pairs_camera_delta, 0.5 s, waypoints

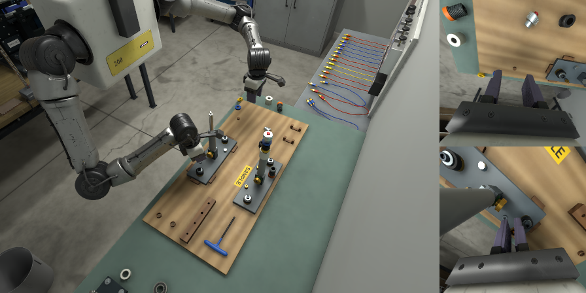R -73 36 972, 25 55 80, 33 73 -60, 10. L 143 -210 1088, 1 63 77, -52 66 -54, 40. Base. Camera 865, -1 -64 -77

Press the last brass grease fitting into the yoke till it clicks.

R: position x=+2 y=+1 z=+38 rotation rx=+0.0 ry=+4.1 rz=+4.0 grip=-10 | L: position x=+0 y=+0 z=+0 | base forward=+0 left=+0 turn_left=+0.0
